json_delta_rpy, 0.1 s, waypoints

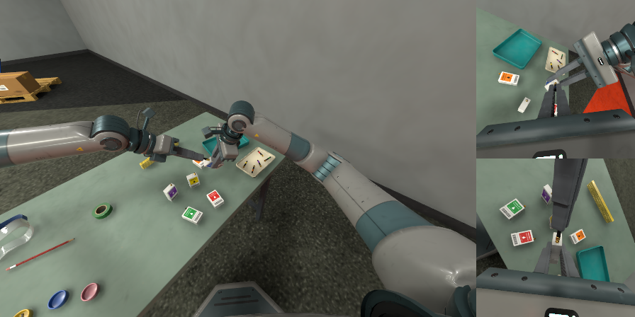R 582 61 143, 19 40 -90, 95 17 28, 21. L 555 108 202, 31 -67 -68, -48 -73 49, 6. Camera 137 -4 612, 70 -5 -71, -7 -100 0

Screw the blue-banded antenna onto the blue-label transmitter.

{"right": {"position": {"x": -0.4, "y": -0.6, "z": 0.3}, "rotation": {"roll": 0.1, "pitch": 0.0, "yaw": 0.0}, "grip": 0.01}, "left": {"position": {"x": 0.2, "y": 0.0, "z": 0.2}, "rotation": {"roll": 11.5, "pitch": -15.7, "yaw": -19.5}, "grip": 0.00}}
